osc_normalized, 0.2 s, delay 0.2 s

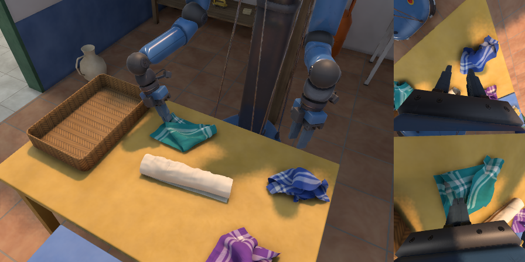R 511 -170 54, 0 44 -90, -1 90 44, 2. L 470 284 142, 18 0 -98, 69 71 12, 37. Base. Camera 1155 291 810, -61 -32 -72, -48 88 2

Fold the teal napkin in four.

[0.024, -0.008, -0.059, 0.017, 0.003, 0.001, 0.99, 0.000, 0.000, 0.000, 0.000, 0.000, 0.000, 0.21, 0.000, 0.000, 0.000]
